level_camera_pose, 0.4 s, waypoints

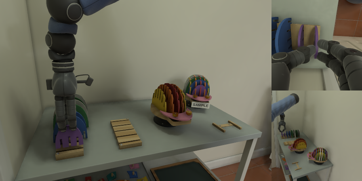R -209 289 479, 1 100 -4, 32 -4 -95, 0, tips 0 -12 176, 15 10 178, -15 11 177. Camera 1216, 2 32 95, 100 -5 0
R448572370501600496532496405000t500500500i500500500m500500500

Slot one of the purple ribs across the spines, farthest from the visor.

R466549388501600496532496405001t500520489i500482492m500484493
